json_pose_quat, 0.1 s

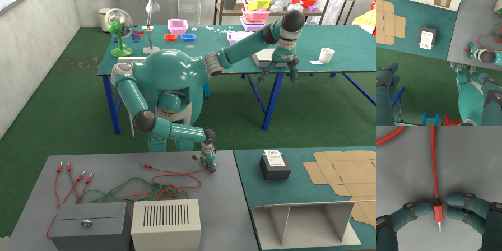R 365 142 0, -2 9 -100, -98 -22 0, 19, tips 0 -19 129, 12 17 130, -12 18 131. L 397 382 522, 0 0 -100, 0 -100 0, 126, tips 0 75 145, 12 -74 147, -12 -74 147. Base. Camera 1204 -163 1052, -74 17 -65, 21 98 2
{"right": {"position": [0.365, 0.142, 0.000], "rotation": [0.029, -0.780, 0.624, 0.034], "gripper": 0.019, "thumb": [0.000, -0.019, 0.129], "index": [0.012, 0.017, 0.130], "middle": [-0.012, 0.018, 0.131]}, "left": {"position": [0.397, 0.382, 0.522], "rotation": [0.000, 1.000, 0.000, 0.002], "gripper": 0.126, "thumb": [0.000, 0.075, 0.145], "index": [0.012, -0.074, 0.147], "middle": [-0.012, -0.074, 0.147]}, "base": [0.000, 0.000, 0.000]}

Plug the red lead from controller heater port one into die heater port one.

{"right": {"position": [0.365, 0.142, -0.002], "rotation": [0.029, -0.779, 0.625, 0.034], "index": [0.012, 0.018, 0.131]}}
